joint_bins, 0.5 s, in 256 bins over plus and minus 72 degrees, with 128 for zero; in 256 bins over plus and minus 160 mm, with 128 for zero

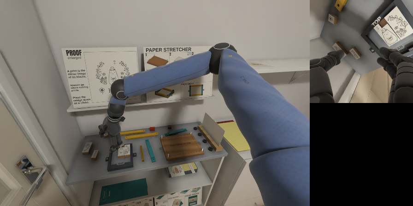R joints 109 23 -110 112 -53 2 -37, 722 94 110, 17 33 -93, -77 -55 -33, 89, tips 0 -57 177, 15 55 178, -15 55 178. Torso joints 596. Base. Head -16 28. Camera 144 -28 640, 85 -24 -47, -27 -96 0

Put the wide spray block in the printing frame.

113 134 138 128 144 112 172 151 128 128 128 128 128 128 128 128 128 129 128 128 128 128 128
